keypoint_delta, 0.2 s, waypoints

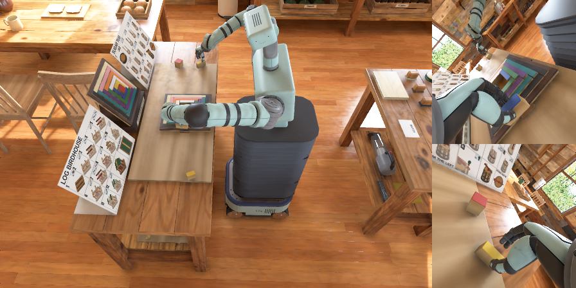R -105 1181 1544, 0 100 0, -55 0 83, 34, tips 13 16 104, 17 63 106, 4 63 105. L -183 1143 991, 1 100 -1, -11 0 -99, 14, tips 13 -25 104, 18 -52 105, 4 -52 105. Base. Camera 2048, -1 80 60, 100 1 0

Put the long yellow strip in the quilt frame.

R500500500498500504503500497t500500500i500500500m500501500 L499500561501501515496501487t502484494i499511496m500506497 B500500500
